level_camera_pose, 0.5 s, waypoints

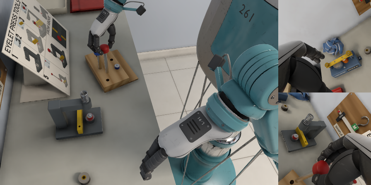R -105 553 621, 0 100 1, -77 1 -64, 26, tips 16 25 124, 24 65 125, 6 67 125. L 78 422 173, 0 100 0, 90 0 44, 96, tips 15 12 123, 21 -106 124, 4 -106 125. Base. Camera 761, 3 79 61, 100 -3 0
R474638405500600501423501436026t500500500i500500500m500500500 L519605293500600500590500544096t500500500i500500500m500500500 B500500500

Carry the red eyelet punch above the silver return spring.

R465607373499600500432499427011t501516496i499492498m500491497
